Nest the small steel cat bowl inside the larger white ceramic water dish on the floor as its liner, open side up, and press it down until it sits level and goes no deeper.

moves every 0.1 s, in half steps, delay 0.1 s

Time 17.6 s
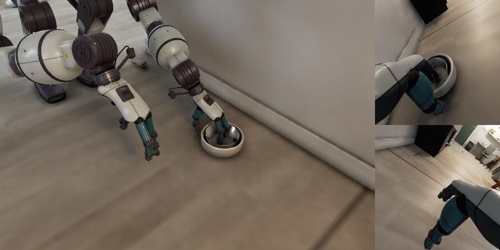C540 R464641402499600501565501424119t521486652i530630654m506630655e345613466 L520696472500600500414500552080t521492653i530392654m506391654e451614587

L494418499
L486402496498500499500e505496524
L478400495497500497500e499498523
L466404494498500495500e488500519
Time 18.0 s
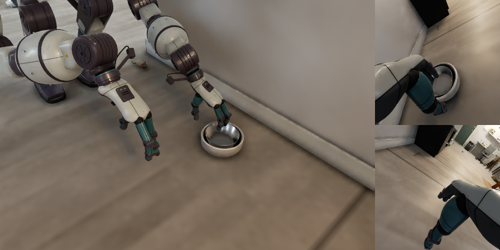C540 R464641402499600501565501424119t521486652i530630654m506630655e345613466 L518680471501600499414502552080t521492653i530392654m506391654e451614591

L456412490497500492500e477502512
L451430488497500492500
L453452489498500495500
L463472491499500497500
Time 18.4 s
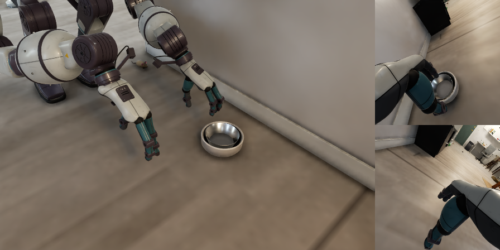C540 R464641402499600501565501424119t521486652i530630654m506630655e345613466 L509662469506600496415508552080t521492653i530392654m506391654e446614594

L474486495499500497500
L486494498
hold
hold
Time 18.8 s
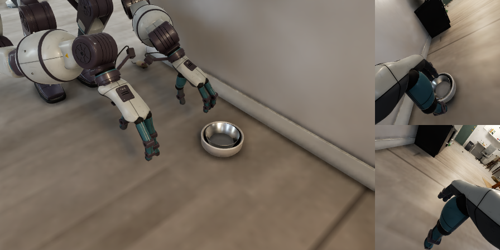C540 R464641402499600501565501424119t521486652i530630654m506630655e345613466 L505660469508600496415509551080t521492653i530392654m506391654e443615594

L501500498
hold
hold
hold
hold
